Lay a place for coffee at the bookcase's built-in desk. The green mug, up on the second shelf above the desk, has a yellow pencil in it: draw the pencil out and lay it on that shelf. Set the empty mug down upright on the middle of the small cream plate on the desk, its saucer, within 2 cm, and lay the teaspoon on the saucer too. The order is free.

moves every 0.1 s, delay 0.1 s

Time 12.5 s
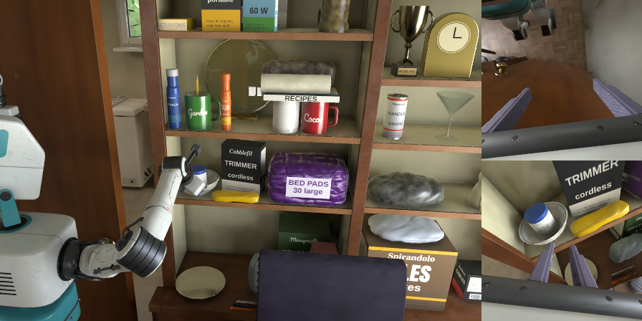C521 R463638549513561578578542454032e449619425 L293621575500600500401500512128e262590516

R496438503501496489500e505484522
R495438505501496489500e499477524
R494438508500496489500e499475530
R495439512500496488500e496473534
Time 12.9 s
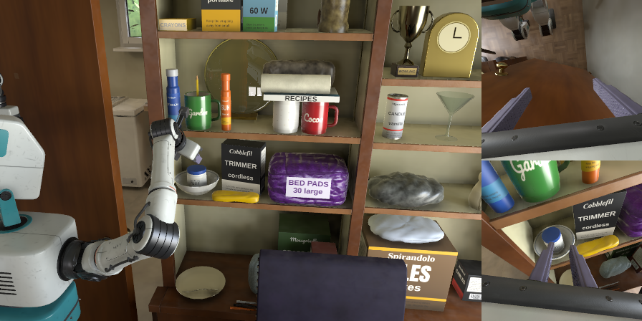C521 R461610550518558579586529459032e453614435 L293621575500600500401500512128e262590516

R495439515500496487500e493472539
R494439516500496487500e491473543
R494444516499496488500e488475543
R495451515499496490500e484478540
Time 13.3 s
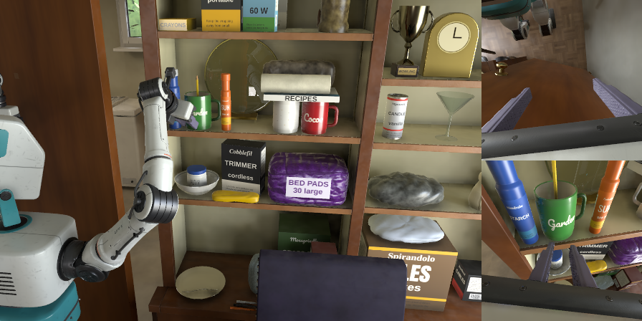C521 R459580556525555580593510464032e449599457 L293621575500600500401500512128e262589516

R496464512500497492500e484484529
R497477508501498494500e488490518
R499488504e495495509
hold
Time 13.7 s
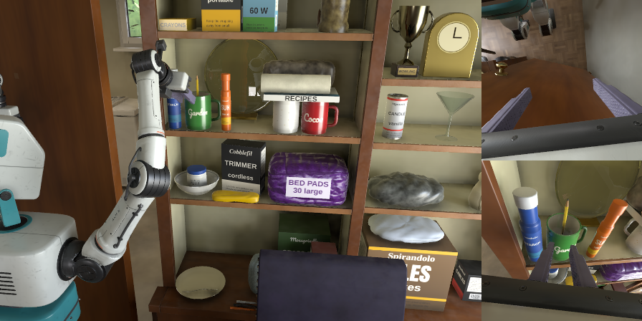C521 R457566560527553580595501468032e444594467 L293621575500600500401500512128e262590516

R500500501
hold
hold
R500495501e499495501 L500495500e500495500
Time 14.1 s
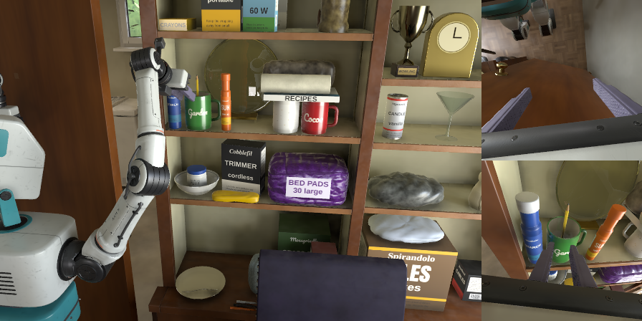C521 R457565560527553580595500468032e444594466 L293621575500600500401500512128e262590516

R500487501e499487501 L500487500e500487500
R499480500e499480501 L500480500e501481501
R500475499e497477503 L500475500e502479502
R500476500e496477503 L500475500e503478500
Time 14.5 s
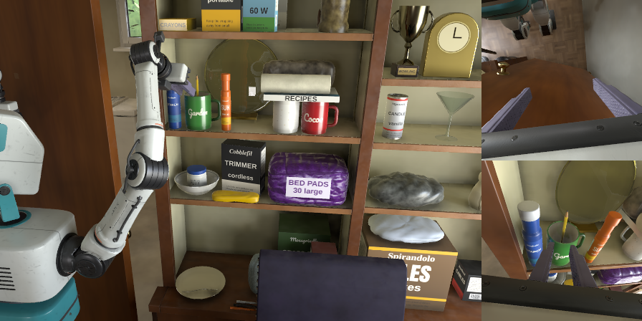C521 R457560560527553581595500468032e443589467 L293616575500600500401500512128e262585517

R500478501e498478501 L500478500e503478499
R500480500e500480500 L500480500e499480500
R500482500e502481499 L500482500e497481501
R500487500e505484496 L500488500e495481499
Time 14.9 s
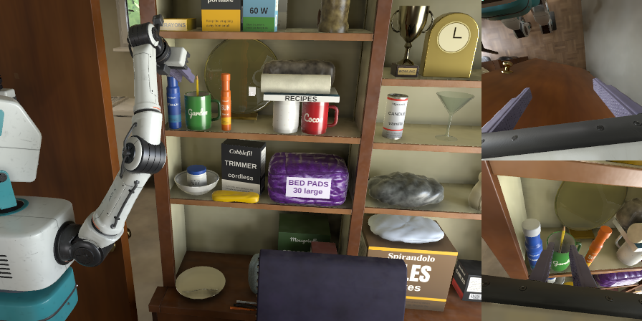C521 R457550560527553580595500468032e442579468 L293605575500600500401500512128e263575517

Re504492496 L500495500e496489499
L500499500
hold
hold
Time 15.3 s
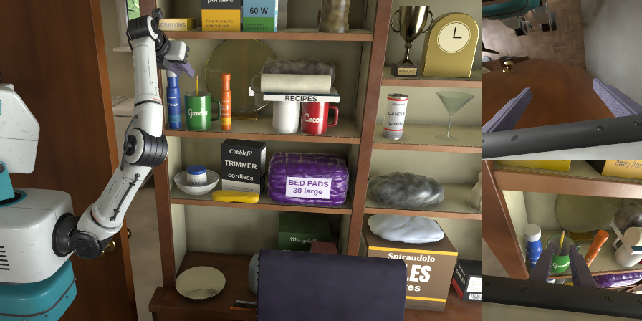C521 R457547560527553580595500468032e444575466 L293602575500600500401500512128e262571516

hold
R501502503500500500496
R503505508
R506510514
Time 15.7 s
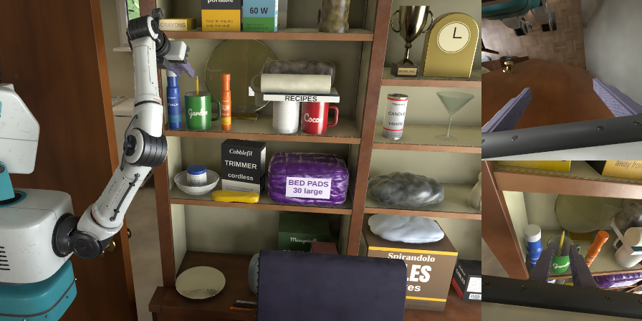C521 R457547561527553581595500468032e444575467 L293602575500600500401500512128e262571516

R507513519
R508515522499500499500
R509516523
R508514521500500500500
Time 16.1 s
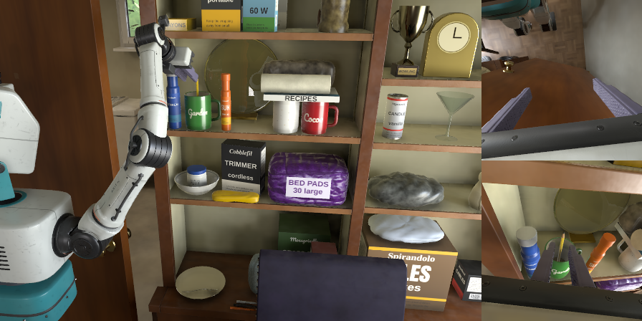C521 R461553570528553580595499467028e447577470 L293602575500600500401500512128e262571516

R506512517
R504509513
R503507510
R503504507
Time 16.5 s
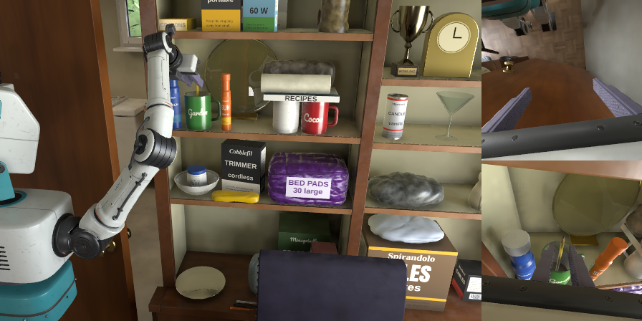C521 R463558576528553580595500467028e448578472 L293602575500600500401500512128e262571516

R502502504
R501501502
hold
hold
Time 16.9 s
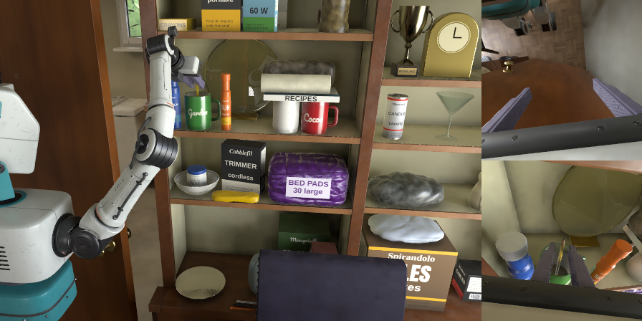C521 R464559579528553580595500468028e449578473 L293602575500600500401500512128e262571516

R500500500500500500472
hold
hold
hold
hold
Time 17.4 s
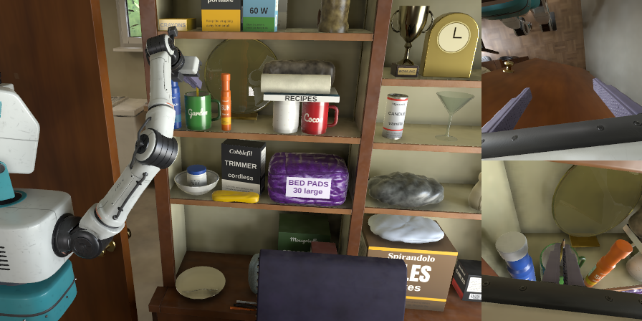C521 R464559579528553580595500468006e449578473 L293602575500600500401500512128e262571516

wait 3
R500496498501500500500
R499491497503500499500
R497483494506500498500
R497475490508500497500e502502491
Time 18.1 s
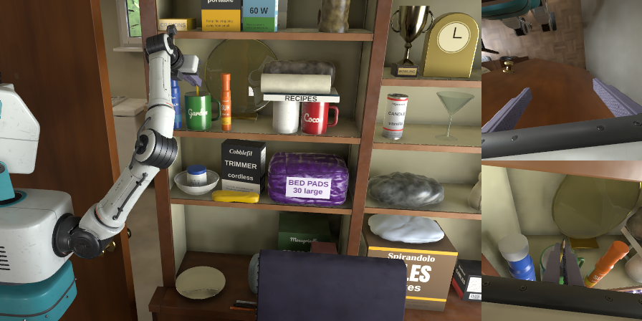C521 R464556578528550582595500468007e449578472 L293602575500600500401500512128e262571516

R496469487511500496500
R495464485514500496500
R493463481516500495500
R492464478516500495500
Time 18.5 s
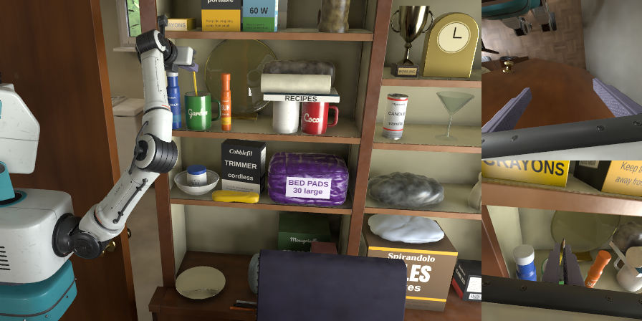C521 R461540570531529590595500467008e450579464 L293602575500600500401500512128e262571516

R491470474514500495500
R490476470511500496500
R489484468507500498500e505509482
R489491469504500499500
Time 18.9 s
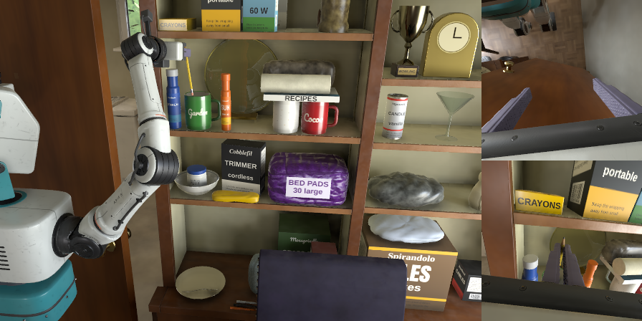C521 R458530559533512594594500467006e451582457 L293602575500600500401500512128e262571516

R492496476
R495498484
R497500493
hold
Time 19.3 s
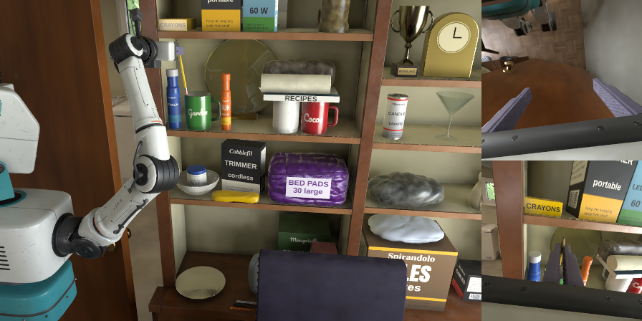C521 R454528550533510594594500467006e452584451 L293602575500600500401500512128e262571516

hold
hold
R508502497500501504500
R517506494501502509500
R531510489503502515500
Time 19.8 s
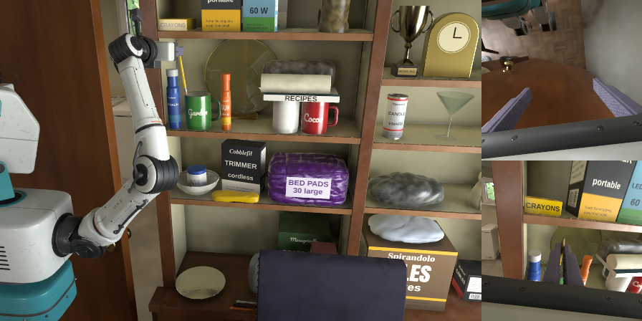C521 R455528549533511594594503466006e452585451 L293602575500600500401500512128e262571516

R543514484504504521500
R551519481505505526500
R554522480505506529500e517522499
R554526481505507530500e517522501
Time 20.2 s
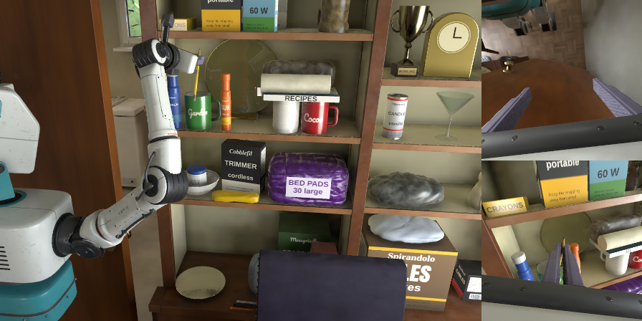C521 R473535543534516593587533463006e458592449 L293602575500600500401500512128e262571516

R553530482505508530500
R551533482505508530500
R550535482506509530500
R549538485506510530500
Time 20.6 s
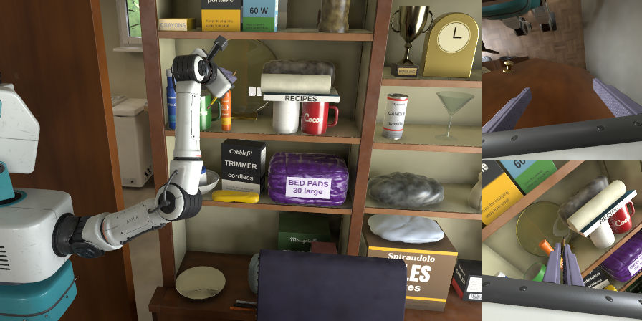C521 R496547535534524591558571460006e466602449 L293602575500600500401500512128e262571516

R547540488505510529500
R545541492505510528500
R541542497505510527500
R532540509504510525500
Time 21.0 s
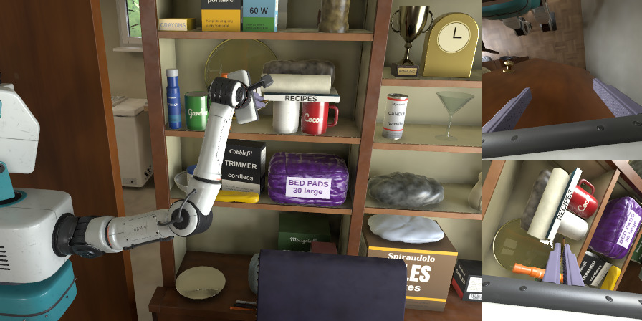C521 R517565529534531589515591462006e471613450 L293602575500600500401500512128e262571516

R521535522504509522500
R504528535503508517500
R489521543502506512500e505510512
R476514545501503507500e503506510
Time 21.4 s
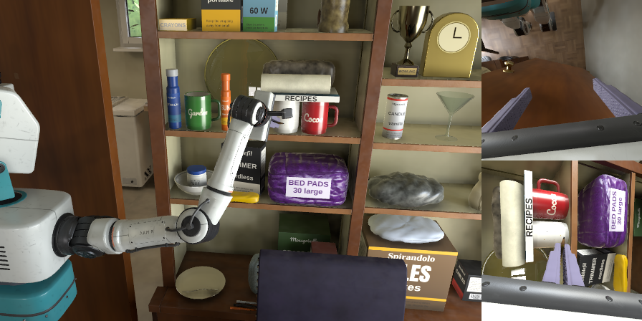C521 R526582541535538586477592469006e475621456 L293602575500600500401500512128e262571516

R468510543501501504500e502502508
R466508538
R468507533
R475507526
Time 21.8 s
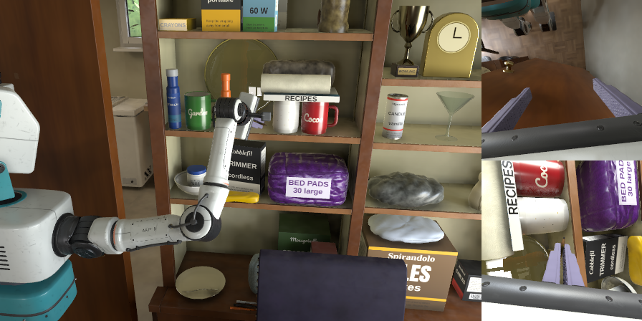C521 R513587559535539585471591470006e476621459 L293602575500600500401500512128e262571516

R482507520
R488507514
R492507510
R495505506
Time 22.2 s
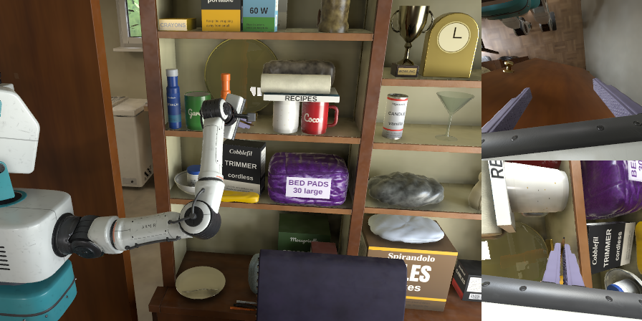C521 R505590567535539585471591470006e476620460 L293602575500600500401500512128e262571516

R497503504500500500510
R499501502500500500507
hold
hold
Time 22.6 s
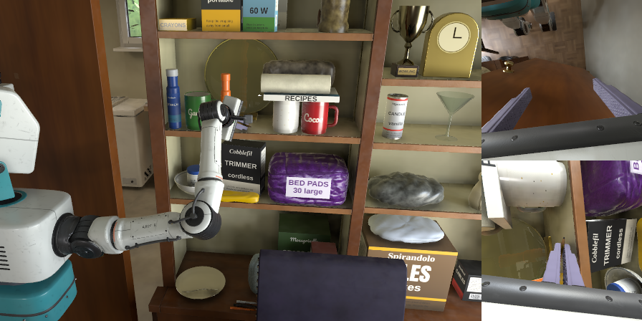C521 R504591568535539585471591470006e476620460 L293602575500600500401500512128e262571516

hold
hold
hold
hold
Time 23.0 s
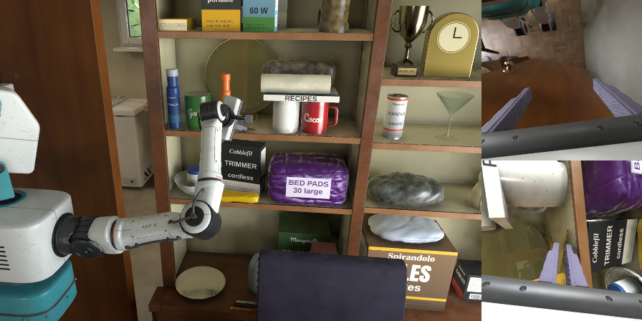C521 R504591568535538586472591471013e476620460 L293602575500600500401500512128e262571516

hold
R501499495
R501497490500500500514
R500492482
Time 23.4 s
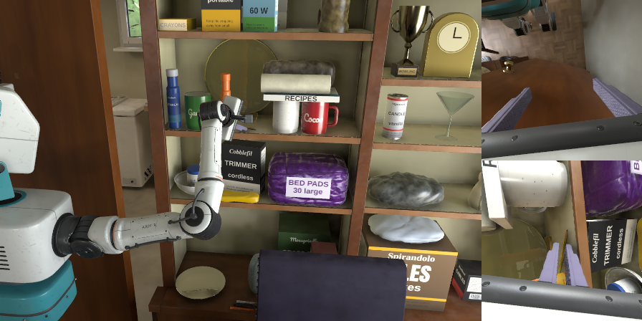C521 R504591568535539585471591470013e476620460 L293602575500600500401500512128e262571516

R499487477499499499500
R495483477496498495500
R490481479493497489500
R483480484490494483500
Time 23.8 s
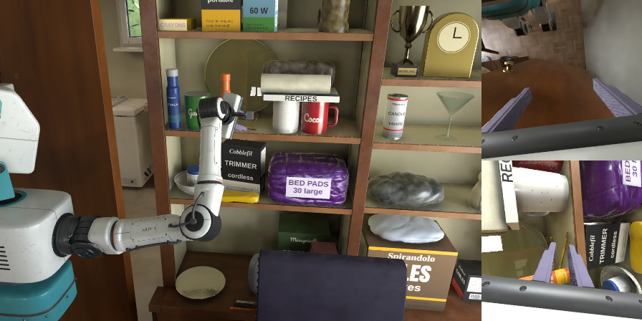C521 R504586559535539585475591468027e475620458 L293602575500600500401500512128e262571516

R479478490487492478500
R476477493485491475500
R475475495484491474500
R475476497484490474500
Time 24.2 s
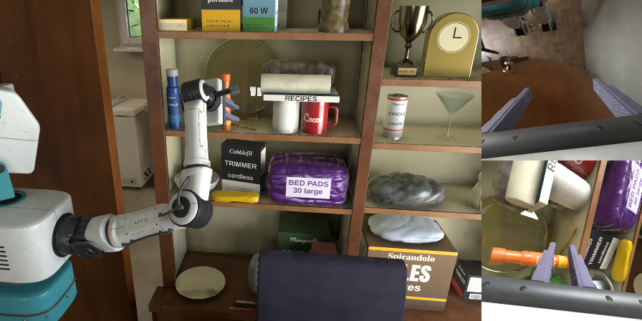C521 R495576553539543581508586450027e469607454 L293602575500600500401500512128e262571516

R474477499484490474500
R474479505484489474500e481471507
R473481511483489475500e480471512
R474483516482489476500
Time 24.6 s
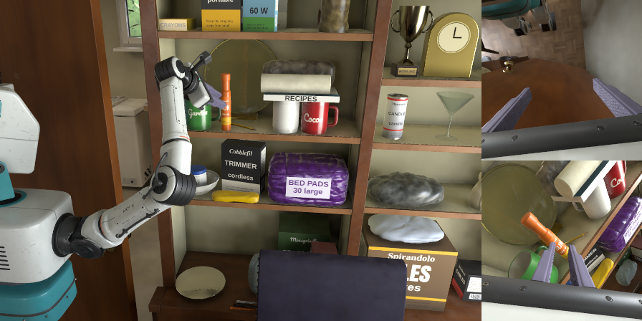C521 R482565554545547576551556435027e458589456 L293602575500600500401500512128e262570516

R473483520482488476500
R475485520483489478500e477476522
R478487518485491480500e484484524
R484491513490493485500e492492521
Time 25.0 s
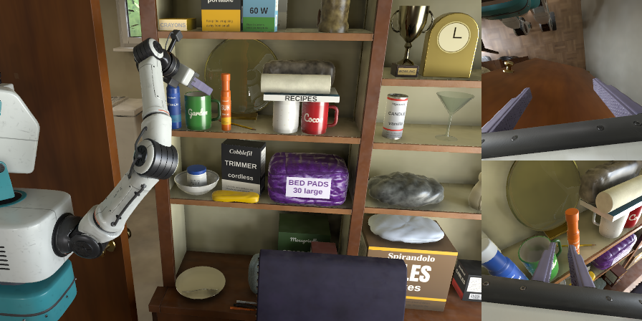C521 R472559561550550571573520435027e449579463 L293602575500600500401500512128e262570516

R491494508494495491500e497497515
R496497503497498496500e499499508
hold
hold
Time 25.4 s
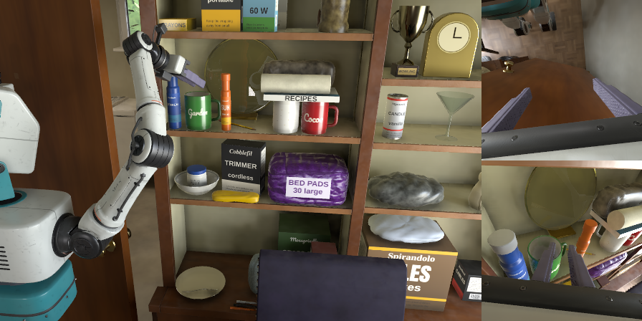C521 R467556565552550569579500439027e447577470 L293602575500600500401500512128e262571516

hold
hold
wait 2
R501499500
hold
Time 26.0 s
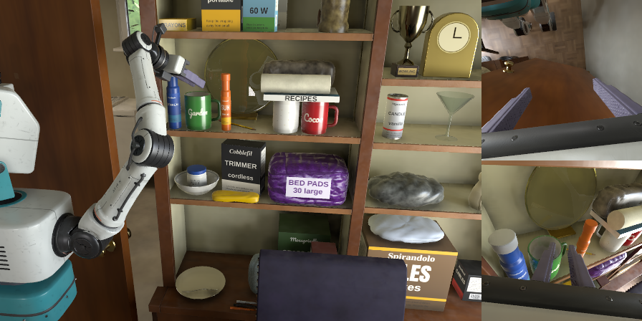C521 R467556565553550569579500439027e447577470 L293602575500600500401500512128e262571516

R500500500
hold
hold
R502503503
R505507506500499500500
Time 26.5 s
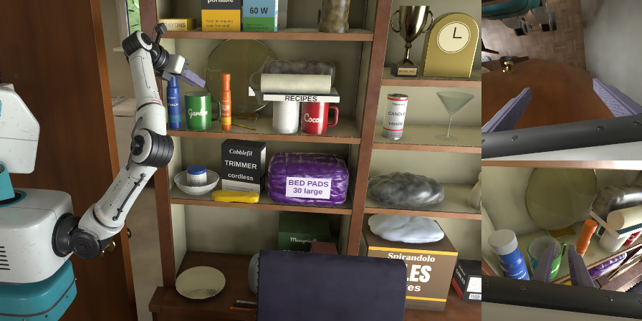C521 R467556565553550569579500439027e447577470 L293602575500600500401500512128e262571516

R508513511
R510516515
R511518515500500499500
R510518514
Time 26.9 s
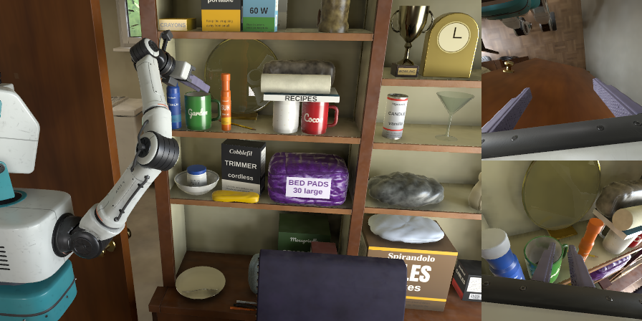C521 R470561571552550569580500440027e450579471 L293602575500600500401500512128e262571516

R508516511
R505513507
R503509504
R502506503
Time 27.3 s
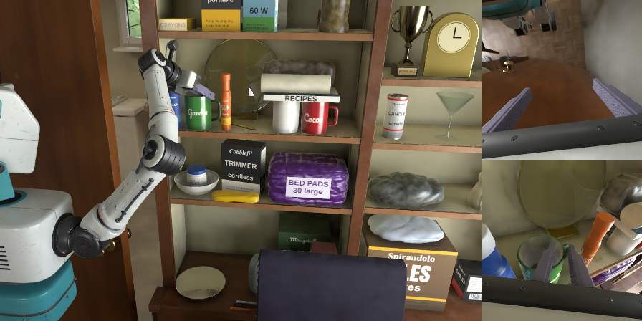C521 R474568575552550569580500440027e453581472 L293602575500600500401500512128e262571516

hold
hold
R500499500500499500473
hold
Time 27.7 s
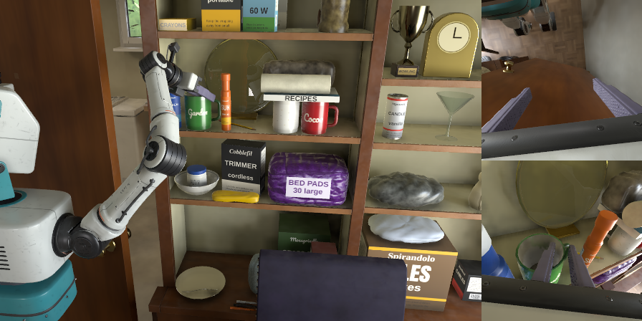C521 R474569575552550569580500440027e454582472 L293602575500600500401500512128e262571516

hold
hold
hold
hold
hold
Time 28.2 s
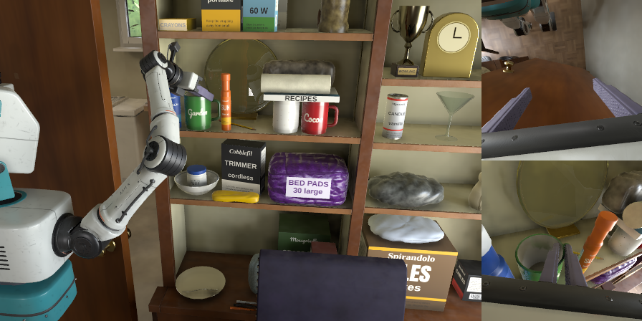C521 R474569575552550569580500440012e454582472 L293602575500600500401500512128e262571516

hold
R500498500
R500495499
R500492498501496500500
R499490496501490500500
R499491493501483501500
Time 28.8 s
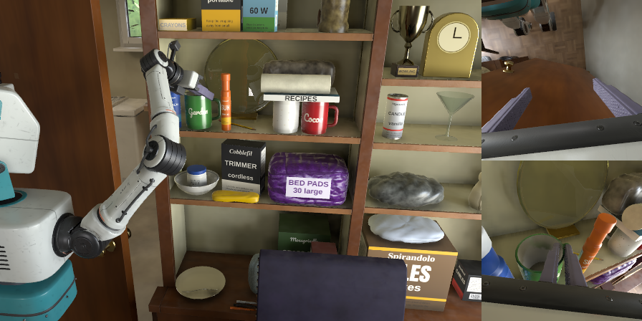C521 R474567575549550572583499444012e455583471 L293602575500600500401500512128e262571516

R499493490501479501500
R499496485501478500500e520523493
R497498479501479500500
R495499469500483500500
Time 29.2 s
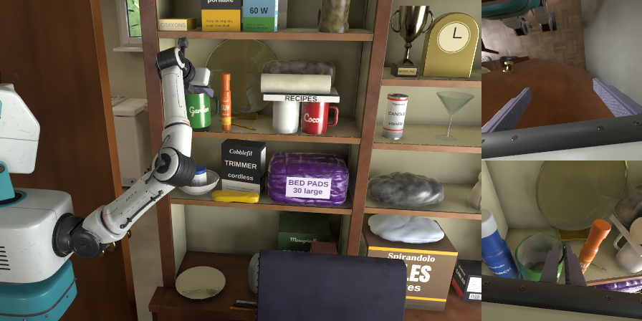C521 R474565571527550582595500469012e461590468 L293602575500600500401500512128e262571516

R493500461500487500500
R492505458500491500500
R494513461500494500500
R496527471500496501500
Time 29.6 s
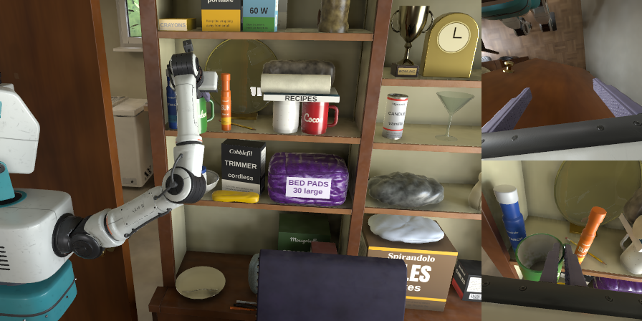C521 R471567553508549587600500491011e468602460 L293602575500600500401500512128e262571516

R498540482
R500551492
R500558498499501500500
R500560500
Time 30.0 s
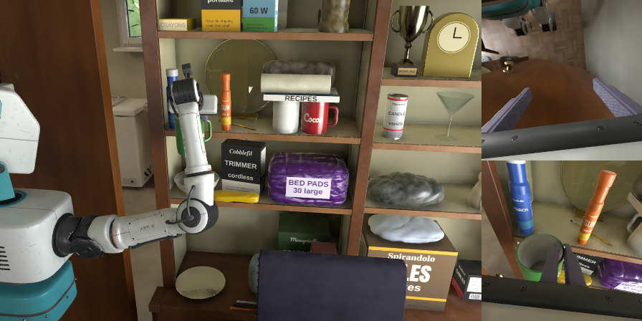C521 R470582546506549587600500493011e475618459 L293602575500600500401500512128e262571516

R500559500499501501500
R501560500e501564521
R500560500499501501500
R501560500499502501500e488561507
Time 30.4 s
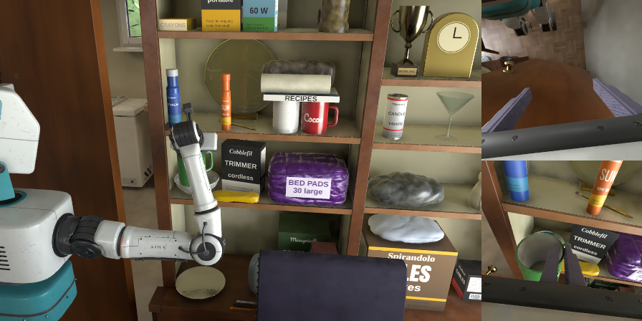C521 R471613546508549587600499491011e478655470 L293602575500600500401500512128e263571516

R500558500e482557490
R500559499499501501500e477553475
R501559498499501501500e471552475
R501560498499501501500e464553483
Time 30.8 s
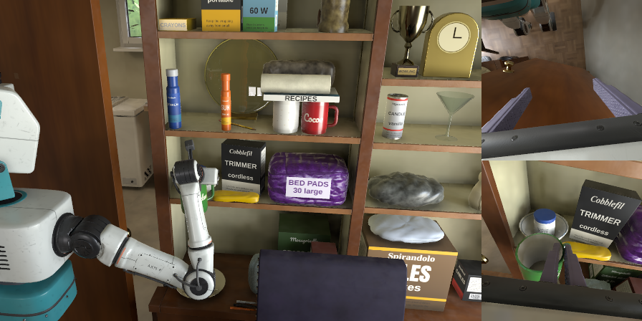C521 R471636546510549587599500489011e471674465 L293602575500600500401500512128e262570516

R501559500e458552486
R500559500500501501500
R500559499
R499559500499501501500
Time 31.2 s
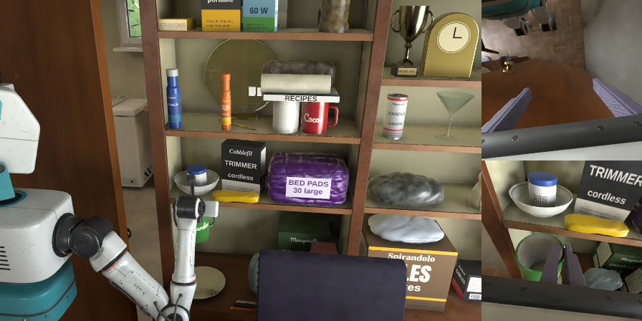C521 R472662546512549586599500487011e452697458 L293602575500600500401500512128e262570516

R499557503499502501500
R498553509
R496550515500501501500
R495546521500502501500
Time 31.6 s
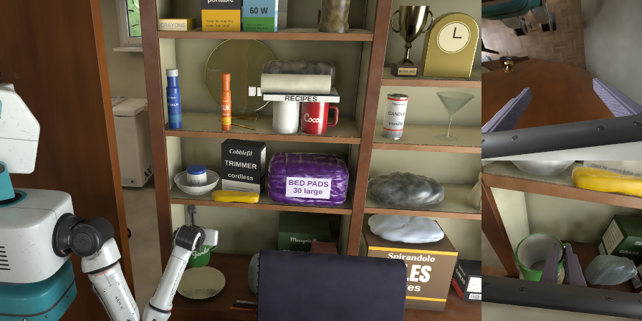C521 R471688548514550586599500484011e428709451 L293602575500600500401500512128e262570516

R494542526
R493537527500501501500e478508513
R494532524500501501500
R495523518
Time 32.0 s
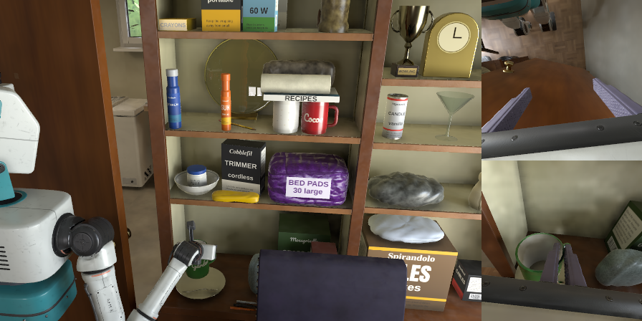C521 R469708558516550585598500482011e415714454 L293602575500600500401500512128e262570516

R497514511
R498505506
R499500502500501500500
R500498500
